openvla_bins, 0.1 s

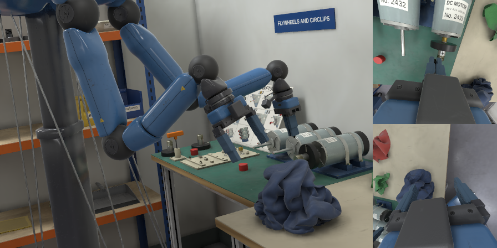R 155 58 1270, 51 86 -1, -73 42 -53, 94. L 375 28 1802, 28 95 16, 40 4 -92, 6. Camera 562, -11 -98 -18

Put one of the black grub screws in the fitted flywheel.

128 128 128 128 128 128 255 133 133 121 128 126 137 0
